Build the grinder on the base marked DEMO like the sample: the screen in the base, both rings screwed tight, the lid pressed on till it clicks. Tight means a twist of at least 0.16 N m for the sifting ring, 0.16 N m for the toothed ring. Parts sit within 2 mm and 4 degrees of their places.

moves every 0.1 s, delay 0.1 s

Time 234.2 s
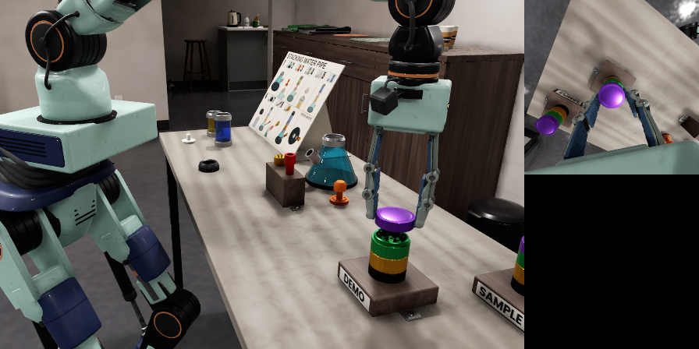C521 R548568399500600500410500543055e481469446

R499512501
R500511501
R500508501
R500506500
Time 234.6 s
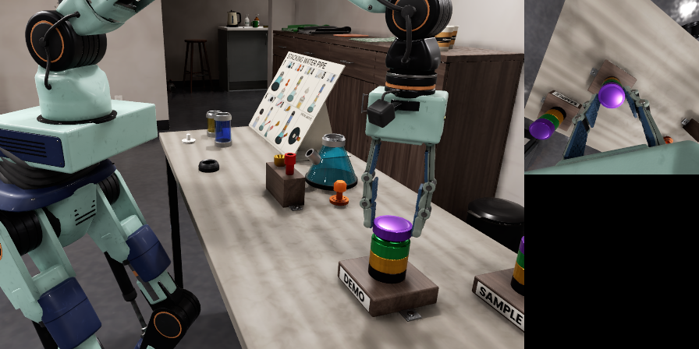C521 R548572399500600500410500543055e481470446

R500505500
R500504500
hold
hold
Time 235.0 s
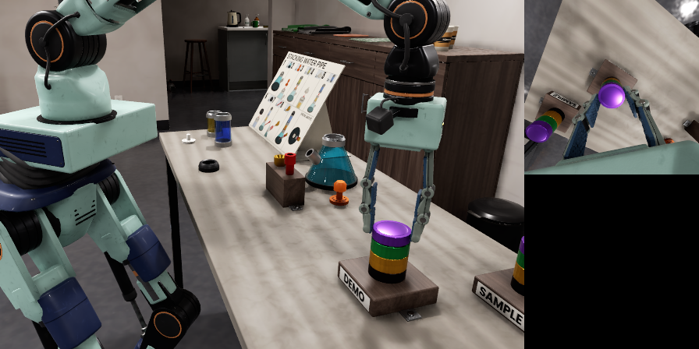C521 R548574400501600500410501543055e482471446

R500504500
R500506500
R500508500
hold
R500509500
hold
hold
R500509500
R500510500
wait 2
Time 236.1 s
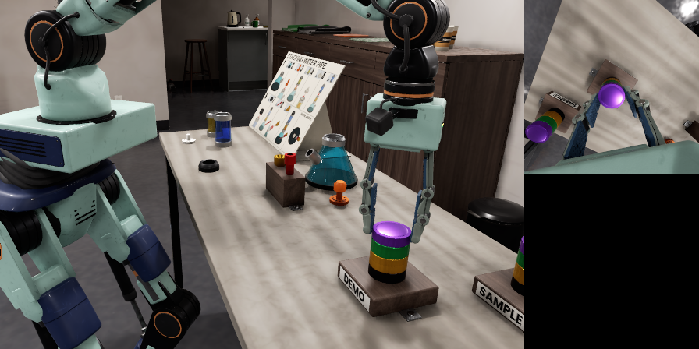C521 R548574399501600500410501543055e482471446

hold
R501501499500500500515
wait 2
R500500500
hold
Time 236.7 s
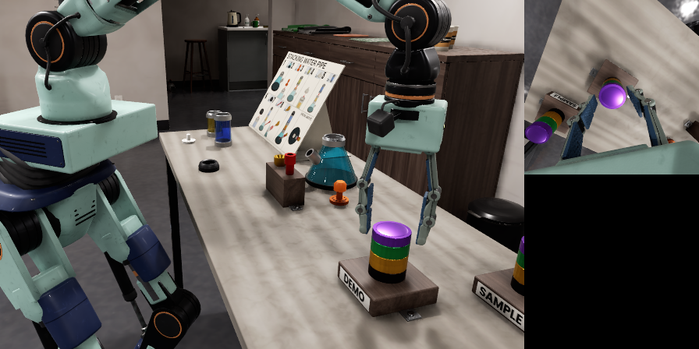C521 R548575399501600500410501543070e482471446

hold
R499499500
R499497501500500501500
R499487501
R499472500
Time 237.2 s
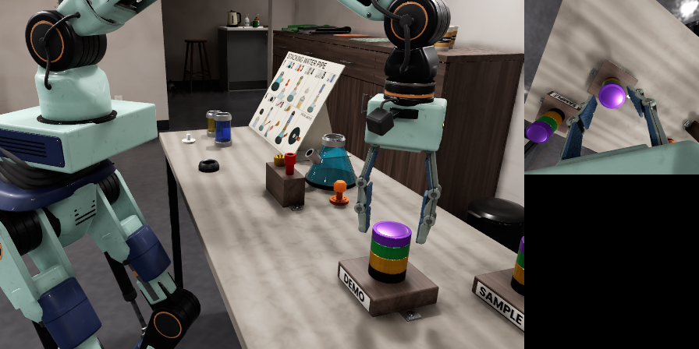C521 R548574399500600500410500543070e482471446

R493459497
R483455494
R474461491
R467471489
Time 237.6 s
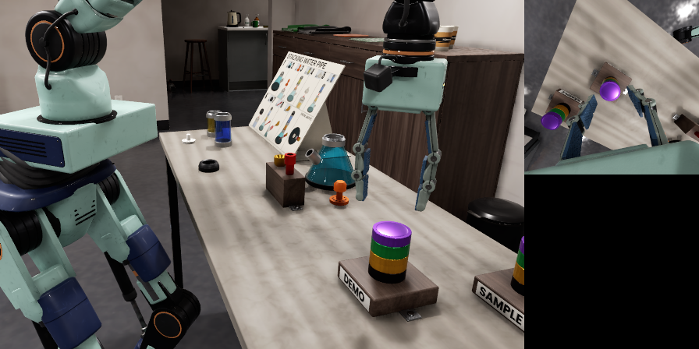C521 R545559398500600500410500543070e477463448

R469484490
R478491493
R489495496
R496498498
